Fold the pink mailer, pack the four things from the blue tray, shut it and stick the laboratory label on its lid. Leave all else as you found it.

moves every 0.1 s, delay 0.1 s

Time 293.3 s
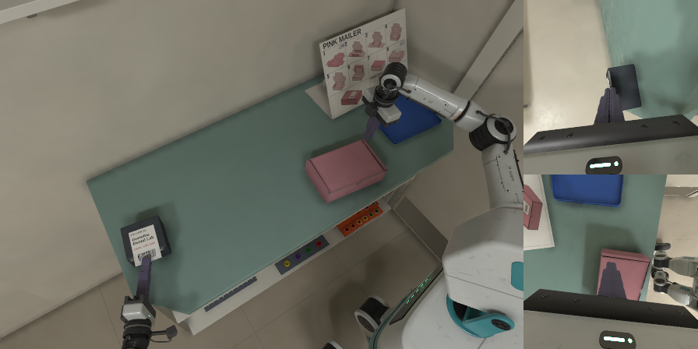C558 R591731436500600500541500409000e654678398 L417742332490514598502599486000e484707230

L502469495
L504462490
L503475492
hold
L500500501
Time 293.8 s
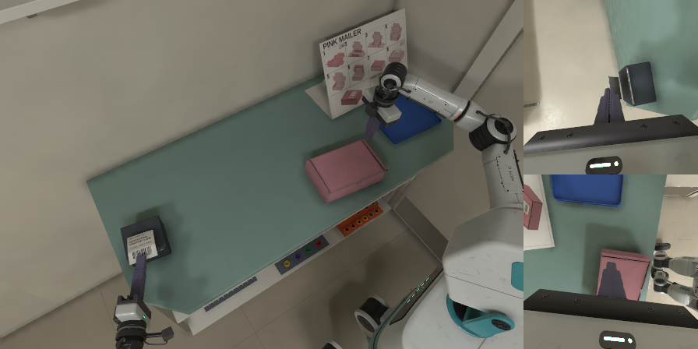C558 R592731436500600500541500409000e654678398 L418729329490515598501599485000e485700222

hold
L504499502
L523500511e504495486
L544500520e506493478
L553500524
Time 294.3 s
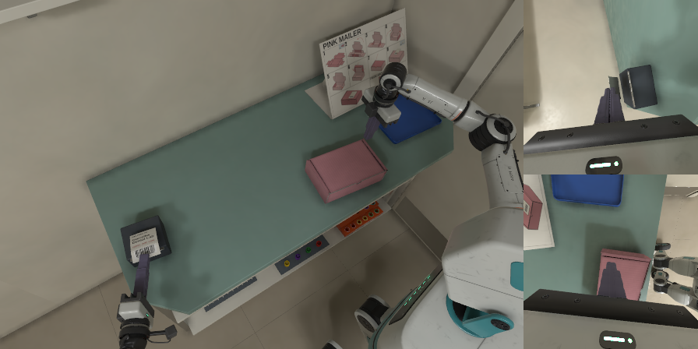C558 R591732436500600500541500409000e654678398 L422729331490515598502599485000e486699220

L553499524
L553500525500500500500
L554500525
L554500525
L554500525500500500500
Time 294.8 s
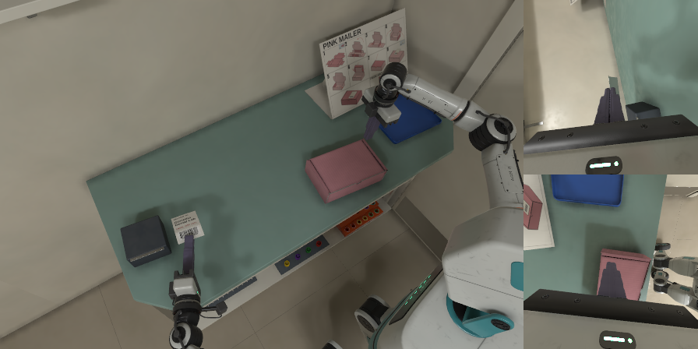C558 R591732436500600500541500409000e654678398 L452729345489515598501599485000e488700212

L554500525
L554500525
L553500525
L553499525
L553499525
